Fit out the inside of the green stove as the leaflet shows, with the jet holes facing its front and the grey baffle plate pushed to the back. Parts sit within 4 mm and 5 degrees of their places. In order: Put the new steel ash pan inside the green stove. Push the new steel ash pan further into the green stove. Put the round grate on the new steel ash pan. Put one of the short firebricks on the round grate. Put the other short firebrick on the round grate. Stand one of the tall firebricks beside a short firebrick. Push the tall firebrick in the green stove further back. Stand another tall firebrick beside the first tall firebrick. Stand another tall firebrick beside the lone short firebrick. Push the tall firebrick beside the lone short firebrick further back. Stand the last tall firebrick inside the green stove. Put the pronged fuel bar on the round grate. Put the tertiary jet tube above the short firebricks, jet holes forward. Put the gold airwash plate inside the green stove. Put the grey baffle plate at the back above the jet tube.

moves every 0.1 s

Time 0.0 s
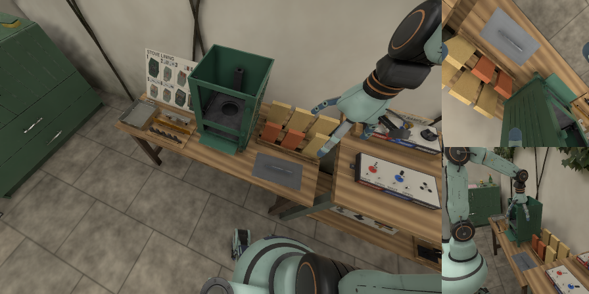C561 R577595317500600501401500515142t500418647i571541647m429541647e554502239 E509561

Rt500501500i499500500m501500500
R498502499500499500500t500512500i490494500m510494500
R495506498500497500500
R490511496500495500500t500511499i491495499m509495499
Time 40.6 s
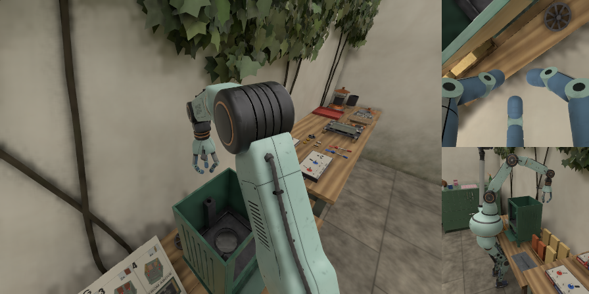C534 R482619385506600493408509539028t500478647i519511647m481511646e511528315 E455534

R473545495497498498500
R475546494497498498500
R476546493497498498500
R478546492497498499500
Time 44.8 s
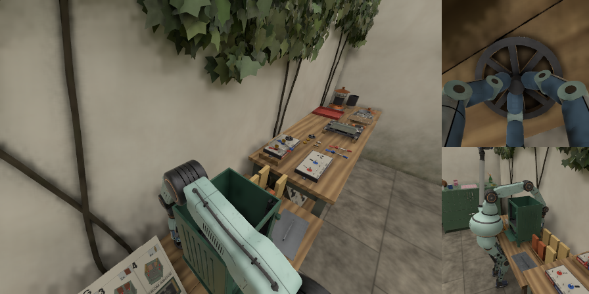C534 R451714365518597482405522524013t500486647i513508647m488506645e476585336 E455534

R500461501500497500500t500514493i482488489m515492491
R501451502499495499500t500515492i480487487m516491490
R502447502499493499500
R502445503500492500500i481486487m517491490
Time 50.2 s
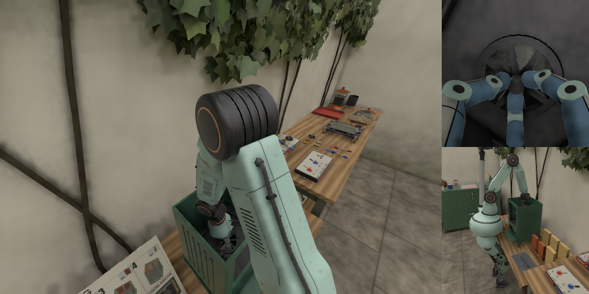C534 R504670341521598506439518423014t500485647i515508648m488507646e506527311 E455534

Rt500495499i504502499m496502499
Rt500493499i505503499m493504500
Rt500495500i504502499m495503501
Ri502501500
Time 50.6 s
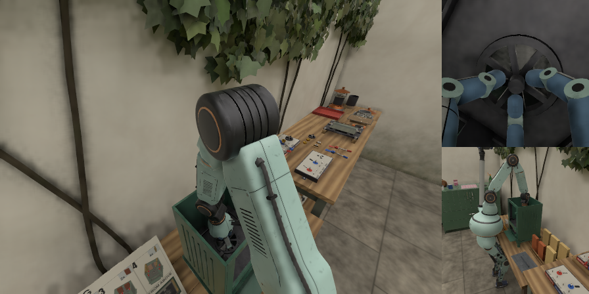C534 R504670341521598506439518423025t500479646i518511647m483510645e506527311 E455534

Rm499501501
hold
hold
Rm499501501
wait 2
R500494500m498501501
R500485500t500494500i505503500m493504501
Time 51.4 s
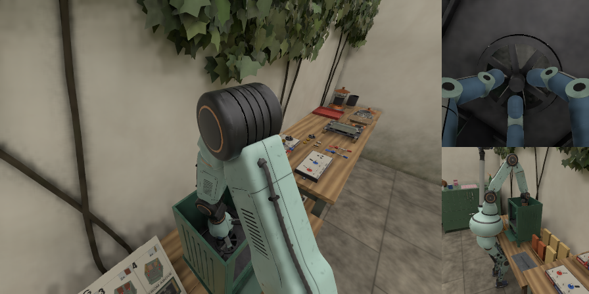C534 R504668341521598506439518423029t500478647i519511647m481511647e507527310 E455534

R500474499500502500500t500491500i507504500m491505500
R500465497500504501500i507504500m493504500
R499457496501507502500t500496500
R498451495501510503500
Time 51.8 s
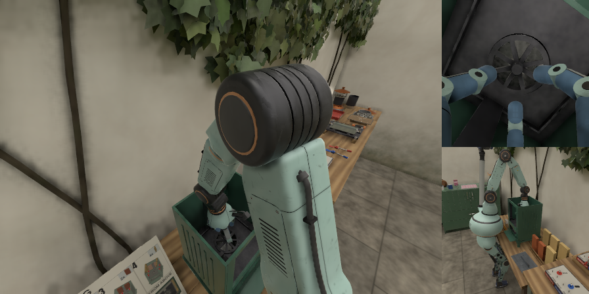C534 R504651340519598506432518429046t500469647i526515647m473516647e514518297 E455534

R498448499500513504500
R499448505500514504500
R498449512500514504500
R498450517500515504500
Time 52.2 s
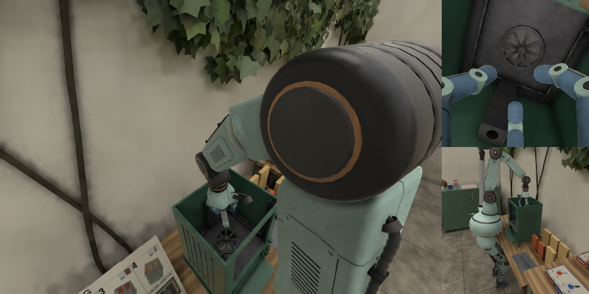C534 R503628342513599503418513444046t500469647i527516647m473516647e525512281 E455534

R498451521500515505500
R498452523500515505500
R498452525500515505500
R498454526500515505500
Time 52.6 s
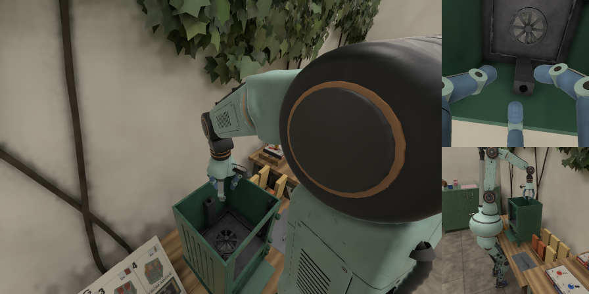C534 R502610350507600501408507461046t500469647i527516647m473516647e527511277 E455534

R498459525500514505500
R499466521500512504500
R500476515500508503500
R500484511500506502500
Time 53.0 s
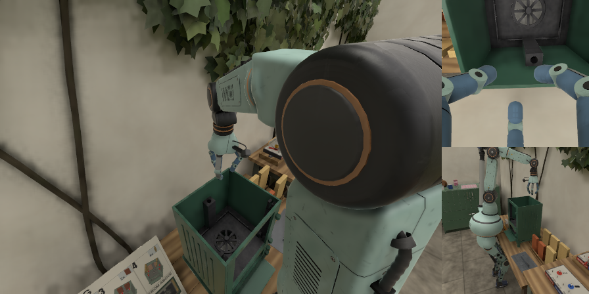C534 R501594359500600500402500478046t500469647i527516647m473516647e527512278 E455534

R499492506
hold
hold
hold
B499499500
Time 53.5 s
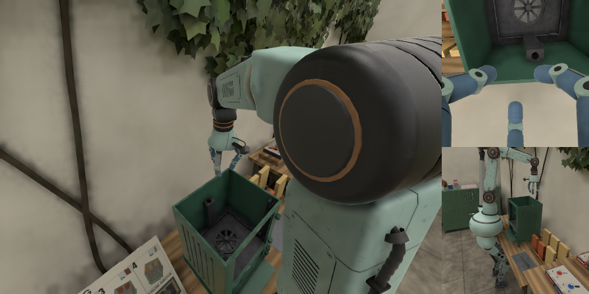C534 R501593360500600500402500480046t500469647i527516647m473516647e527512279 E455534

B497496500
B495491500
R502500500 B492486500
B489481500
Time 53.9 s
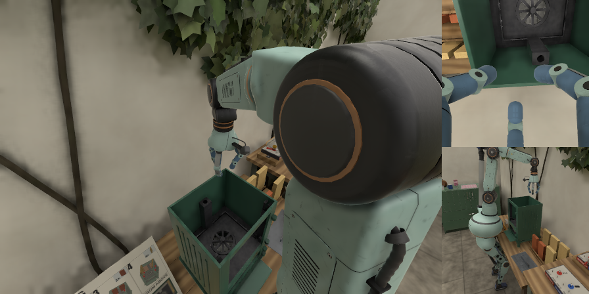C534 R501593360500600500402500480046t500469647i527516647m473516647e526512279 E455534

B486477500
B484474500
B483471500
B481467500
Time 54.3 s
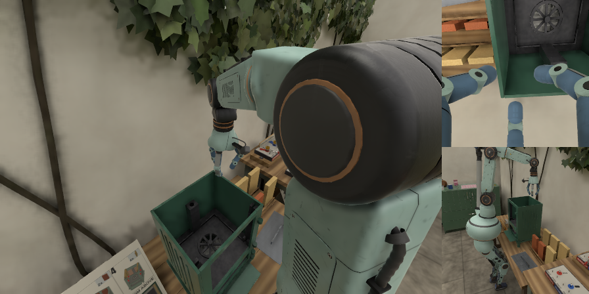C533 R501593360500600500402500480046t500469647i527516647m473516647e525512279 E455534

B479465500
B478464500
B478463500
B478463499
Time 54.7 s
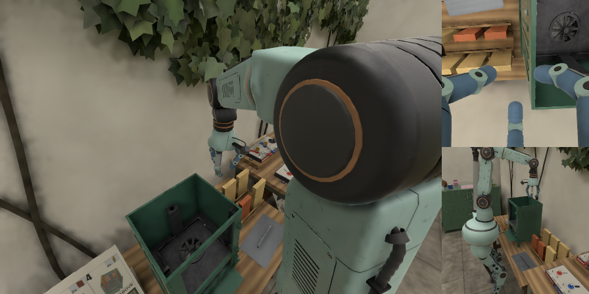C533 R501593360500600500402500480046t500469647i527516647m473516647e524512279 E455534

B479463499
B479464500
B480466500
B481468500
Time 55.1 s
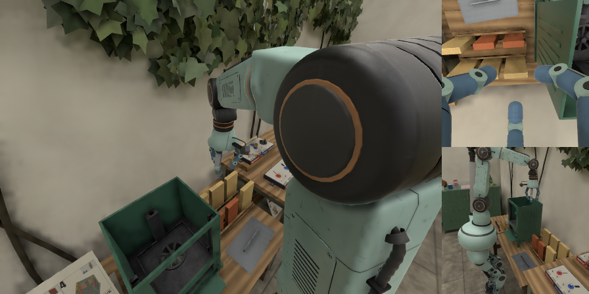C534 R501593360499600500402500480046t500469647i527516647m473516647e524512279 E455534

B483471500
B485475500
B487479500
B490482500
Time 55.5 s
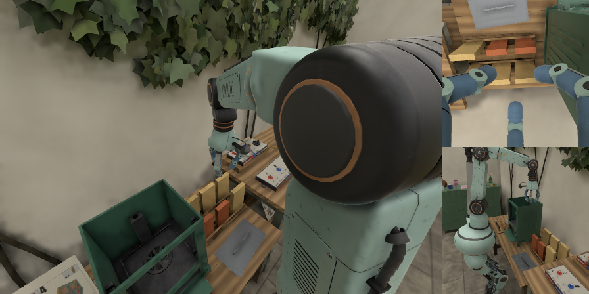C534 R501593360499600500402499480046t500469647i527516647m473516647e526512279 E455534

B493487500
B495492500
hold
hold
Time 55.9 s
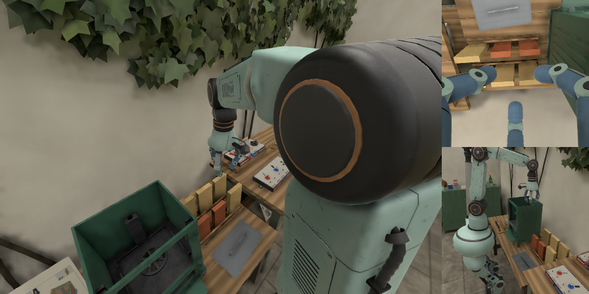C534 R501593360499600500402499480046t500469647i527516647m473516647e526512279 E455534

hold
hold
hold
hold
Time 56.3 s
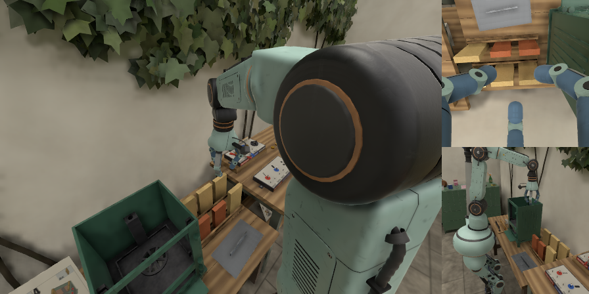C534 R501593360500600500402500480046t500469647i527516647m473516647e527512279 E455534

hold
hold
E507503
E530513
E562527
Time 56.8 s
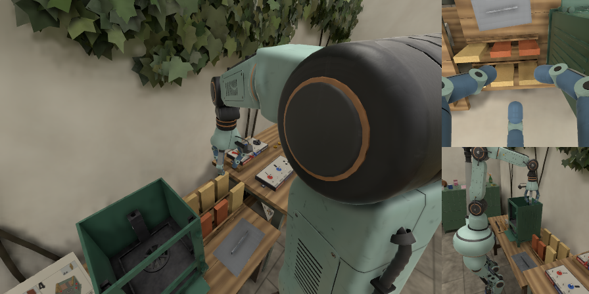C534 R503592360500600500402500482046t500469647i527516647m473516647e527512279 E456534

E592540
E608548
E602545
E577534
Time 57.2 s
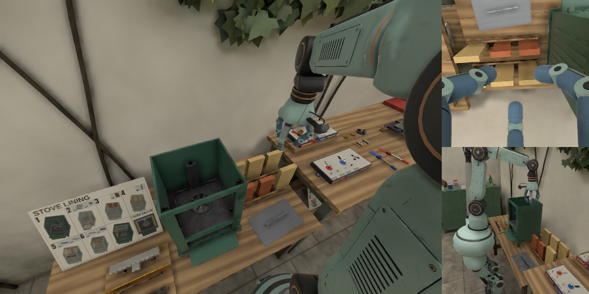C545 R558589349500600500403500525046t500469647i527516647m473516647e546508265 E481545

hold
hold
hold
hold
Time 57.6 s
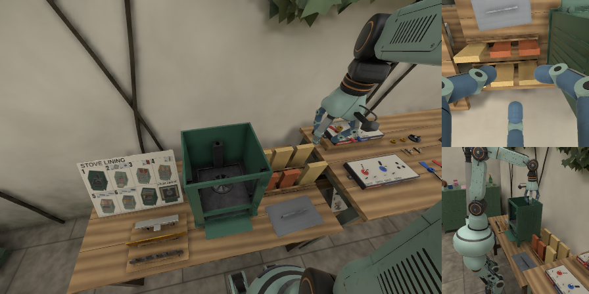C549 R576587340500600500408500539046t500469647i527516647m473516647e551507258 E490549

hold
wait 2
R501506503500502500500
R503514506500505500500
R505525510499509501500
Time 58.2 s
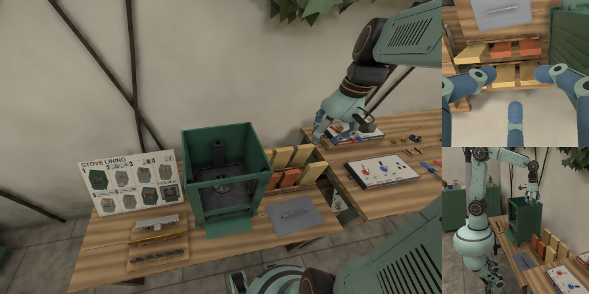C549 R577590341500600500410500543046t500469647i527516647m473516647e552507260 E490549

R506534513499512501500
R508543517500515500500
R509547519500517500500
R509550519500518501500
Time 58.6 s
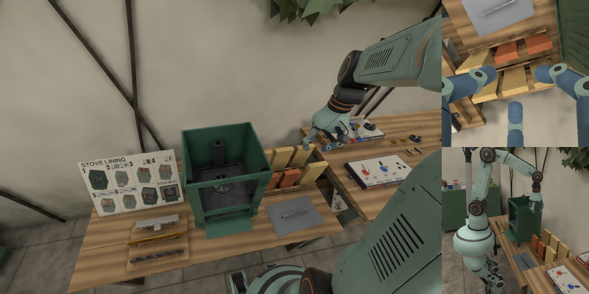C549 R580608348498600499421499561046t500469647i527516647m473516647e556510273 E490549

R510550520500518501500
R509550519500518500500
R509550519500518500500
R508550518500518501500
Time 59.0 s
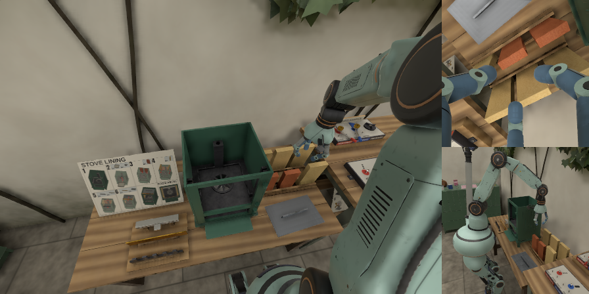C549 R584630356497600498440499580046t500469647i527516647m473516647e562518290 E490549

R509551517500518501500
R508551517500518500500
R507550515500518500500
R506546513501516500500
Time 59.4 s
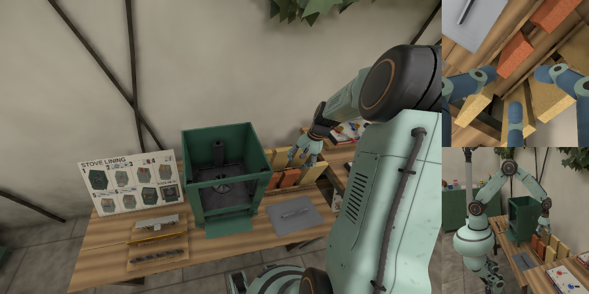C549 R587650363495600498462500592046t500469647i527516647m473516647e568531305 E490549

R505539510501514500500
R502529506500511500500
R501519503500507500500
R500509501
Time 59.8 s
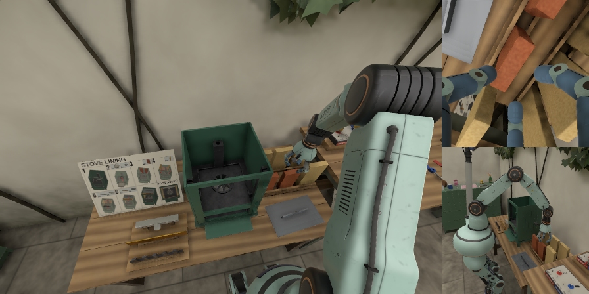C549 R588666366495600499481500598046t500469647i527516647m473516647e571539312 E490549

hold
hold
hold
R500506500
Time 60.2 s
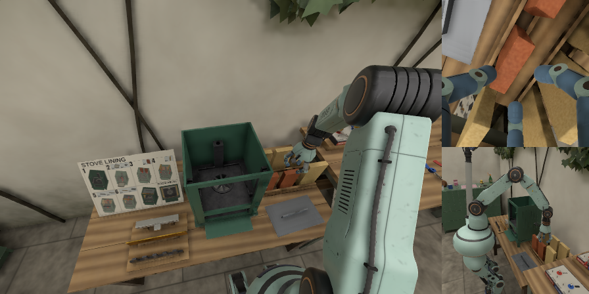C549 R588667367495600499481500598046t500469647i527516647m473516647e571540313 E490549

R500513500
R500519499
R500521500t500506500i494497500m506497500
R500519500t500512500i489494500m511494500
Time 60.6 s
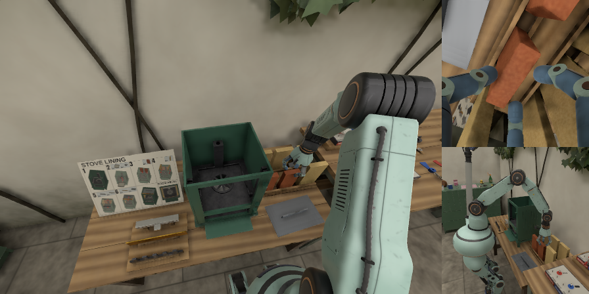C549 R588675367495600499481500598041t500472647i525514647m475515647e572544316 E490549

R500514500t500512500i489494500m511494500
R500507500t500501499i494497499m506496499
Rt500509495i491492494m509492494
Rt500520489i481486486m519486486
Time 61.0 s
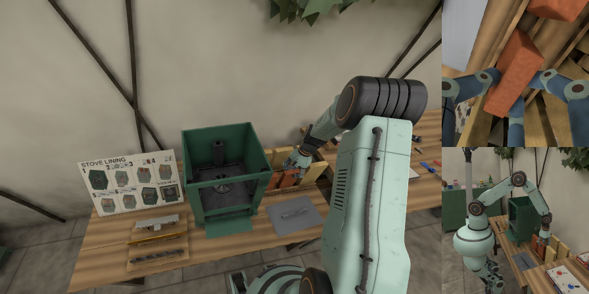C549 R588677367495600499481500598029t500474647i517512646m483512647e572546318 E490549

Rt500528485i476483481m525483481
Ri481483485m519484485
Rt500529485i488482490m512483490
Rt500527486i491482491m509482491
Ri492481491m508481491
hold
Ri493480491m507480491
hold
Rt500528485i495480492m505480492
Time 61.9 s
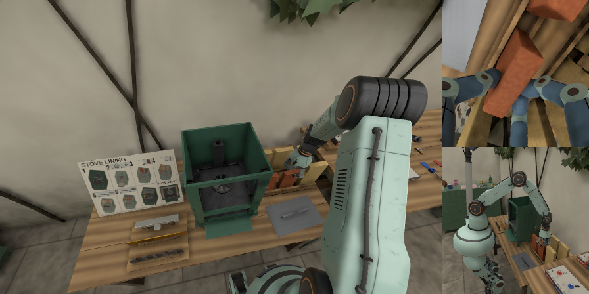C549 R588678367495600499481500598016t500475646i507510641m493510642e572546318 E490549

R500496500
R500489500i496479492m504480492
R500478500
R499466500501500500500t500529484i497479492m502479492
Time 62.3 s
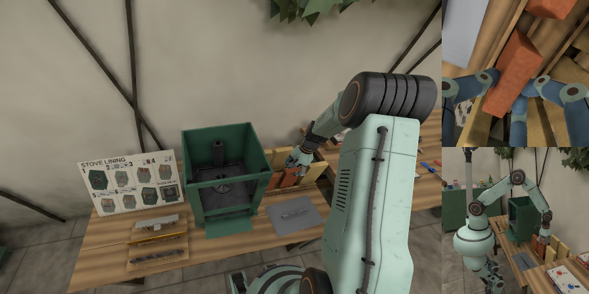C549 R588672366495600499481500598016t500475646i507509642m493509642e572544315 E490549

R497455500501500499500t500530484i498479493m502479493
R495447500502500498500
R492445501502500498500i500479493m500479493
R489445501502500499500
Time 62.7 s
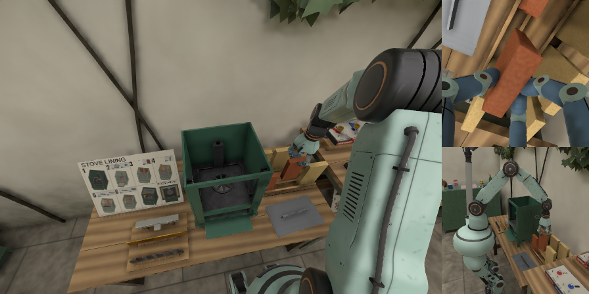C549 R586650367497600503481497598016t500474647i507509642m493509642e567531305 E490549

R487445501502500499500
R485446501502500499500
R482447500502500499500
R480448499502500500500
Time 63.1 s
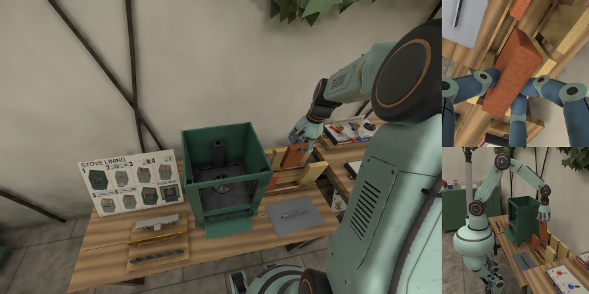C549 R579627367499600507481493598016t500474647i507509642m493509642e560520293 E490549

R479449499502500500500
R478449499502500500500t500531483m500480494
R476449499502499501500
R476450499503500501500
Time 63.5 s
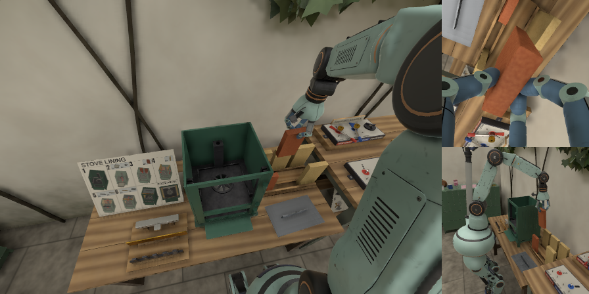C549 R569605367498599510481490598017t500474647i507509642m492508642e555514281 E490549

R476450498503500501500
R476450497502500501500
R474450497502500501500t500532482i500479494
R472452498502500501500
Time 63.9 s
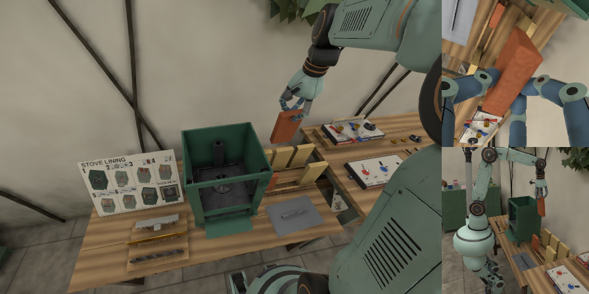C549 R559586366497599514481486597017t500474647i507509642m492509642e552510272 E490549

R470455497502500501500
R466457496503500502500
R460464495503500503500
R455474494502499503500
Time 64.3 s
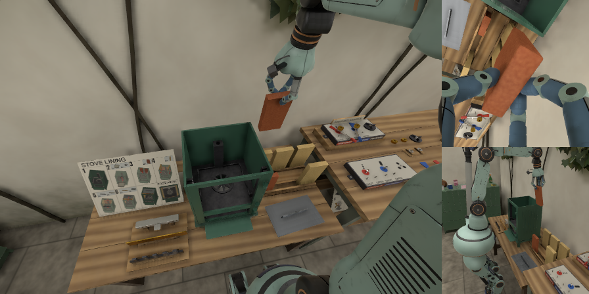C549 R541567364495598518481481596017t500474647i508509643m492508643e549508266 E490549

R451485493502499504500
R449497493501500504500
R454510495501500503500
R465523497
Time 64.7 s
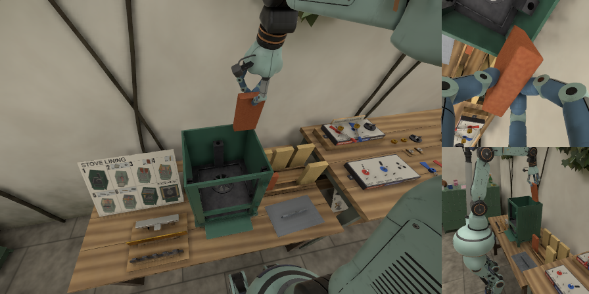C549 R521568361491598520482479596017t500474647i508509643m492508643e547508264 E490549

R477536499
R487547501
R495551503
R499552504501500500500
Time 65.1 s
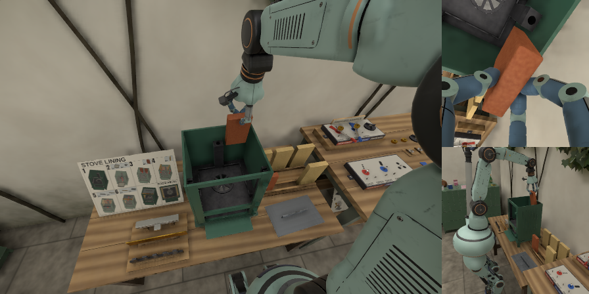C549 R515589362491598520482479596017t500474647i508509643m492508643e546509268 E490549

R500553505
R500552505
R500549504
R500543503
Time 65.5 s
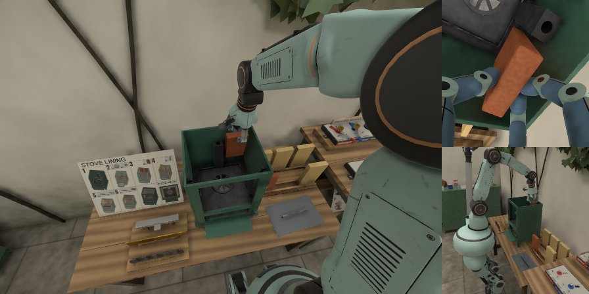C549 R515612364491598520482479596017t500474647i508509643m492508643e543512276 E490549

R500533502
R500522502
R500512501
hold
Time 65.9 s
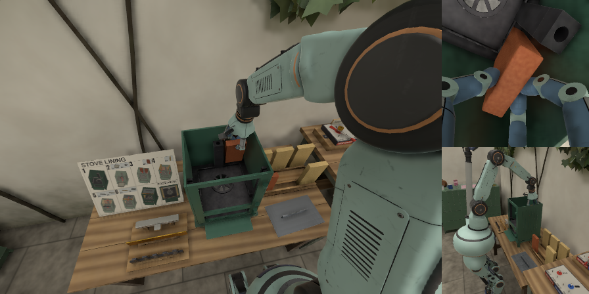C549 R515622365491597520482478596017t500474647i508509643m492508643e542514282 E490549

hold
hold
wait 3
R500497499
hold
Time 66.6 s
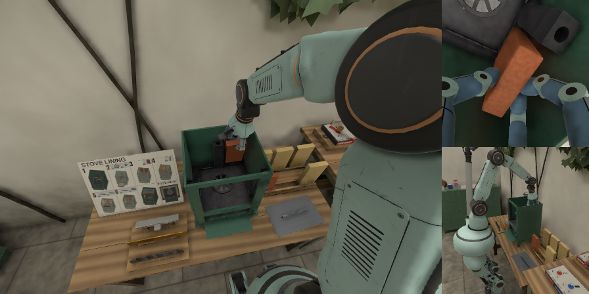C549 R515621365491597520482478596017t500474647i508509643m492508643e542514282 E490549

hold
hold
R499503502500500501500
R497508504501499501500
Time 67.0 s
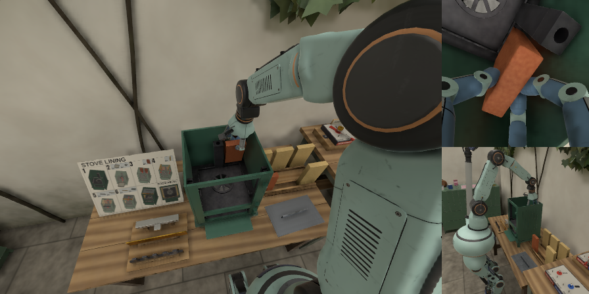C549 R514622366490597520482478596017t500474647i508509643m492508643e542515282 E490549

R496511505501499501500
R497512504501499502500
R498512502
R500510500
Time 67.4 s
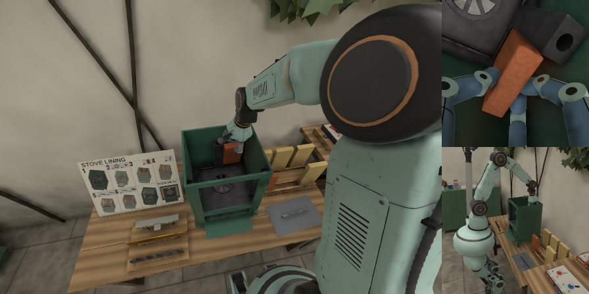C549 R513628367488597521481477595017t500474647i508509643m492508643e541517286 E490549

R500508499501500500500
R500506499
hold
hold
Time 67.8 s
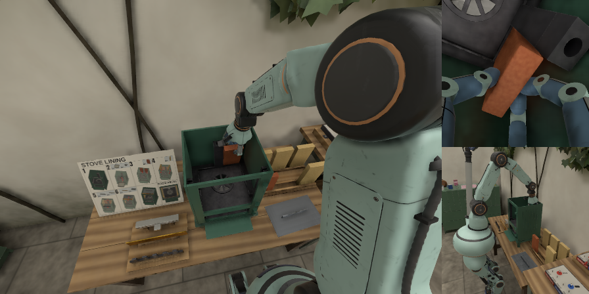C549 R513631367488597522481476595017t500474647i508509643m492508643e540517287 E490549

hold
R500500499t500525488i498486495m502487496
R500500499501500500500t500509497i499496499m501496499
R500500499502500500500t500499500i501500500m499500500
R500500500502500500500t500497500i503501500m497501500
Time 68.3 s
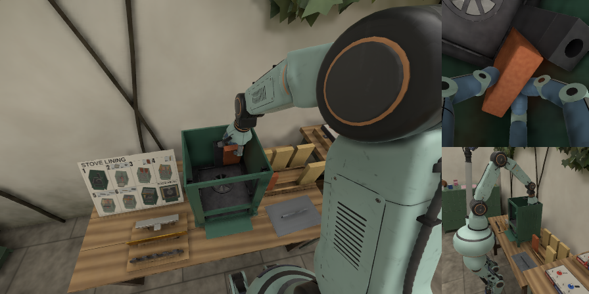C549 R513631367488596523481475595019t500472647i508510643m492510643e540517287 E490549

R499499500503501500500t500496500i505502500m495502500
R499499500504501500500
R500498499506501499500t500498499
R500497498508501499500
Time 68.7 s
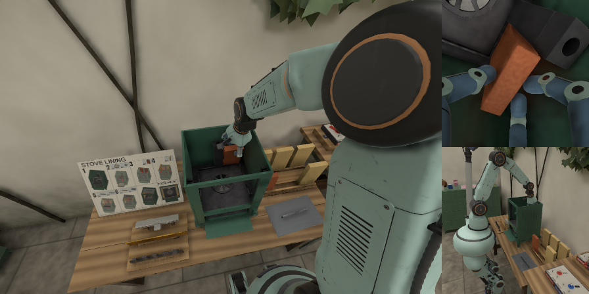C549 R513630367489595531482468593027t500468647i512512643m488511643e540516285 E490549

R499497498509501499500
R498497498509501499500t500501500i505502501m495502501
R498497500508501499500
R499495503507501500500
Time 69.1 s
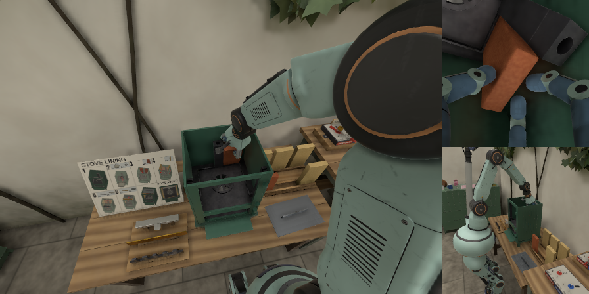C549 R512629367491590542483457589032t500468646i515513644m485513644e540514280 E490549

R498495505506501500500
R498496506505500501500t500502500i503500501m498500501
R499498504t500503500i504500501m496500501
R500499502501500500500i505500502m495500502
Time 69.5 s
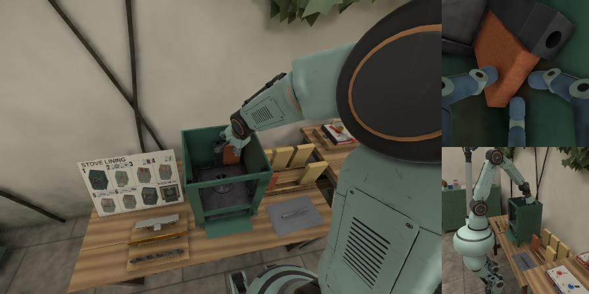C549 R512627369490587548484451586034t500471646i519513645m481513645e541513280 E490549

Ri505501502m495501502
hold
Rm498501501
Rm498500500
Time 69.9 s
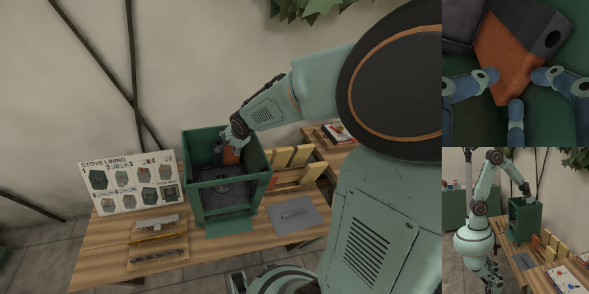C549 R512627369490587548484451586039t500472646i523514647m477514646e540513280 E490549

Ri501500500
Rm499500500
hold
R500497499t500497500i503501500m497502500
R501491499499500500500
R502482498498500499500
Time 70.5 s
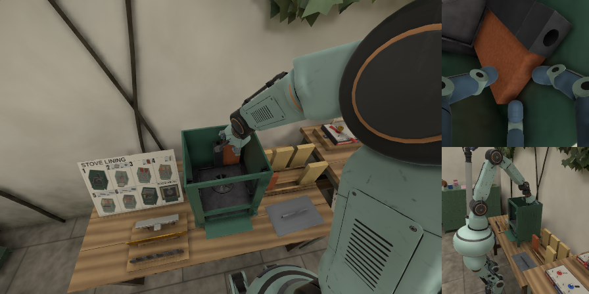C549 R512625369490587547484452586044t500470646i525515647m474515646e541513278 E490549

R505472496497500499500
R509463494496500500500
R517456494494500500500
R527455496492500501500
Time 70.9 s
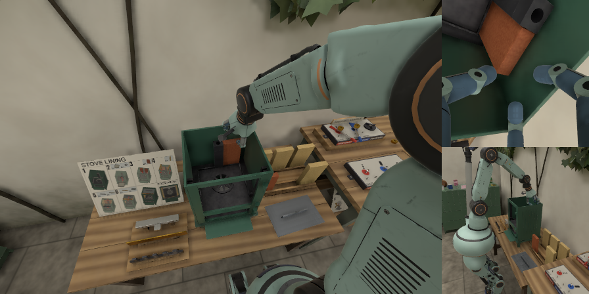C549 R516610367491590542484457589046t500469646i526515647m473516646e545509269 E490549

R536463497490500502500
R543475499490499502500
R547492500491499502500
R548510501491499503500
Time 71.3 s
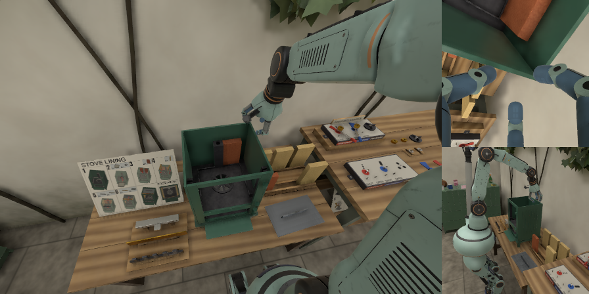C549 R534599365487595529484469594046t500469646i527515647m473516646e549508267 E490549

R545525501491499503500
R539536500492499502500
R532543499493499501500
R526548498493499501500
